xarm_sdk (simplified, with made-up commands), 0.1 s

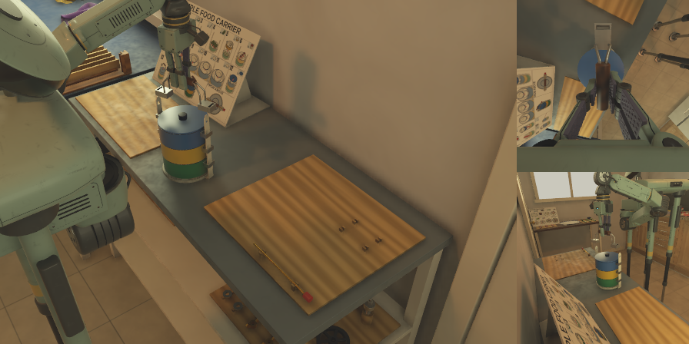R 591 299 1073, 0 -1 -100, -93 -37 0, 19. Base. Camera 36 -776 1742, 46 63 -63, 80 -59 0
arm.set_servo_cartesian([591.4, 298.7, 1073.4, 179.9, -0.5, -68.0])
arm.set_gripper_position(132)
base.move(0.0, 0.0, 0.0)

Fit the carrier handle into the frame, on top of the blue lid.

arm.set_servo_cartesian([589.5, 316.4, 1063.5, 179.9, -0.5, -70.4])
arm.set_gripper_position(91)
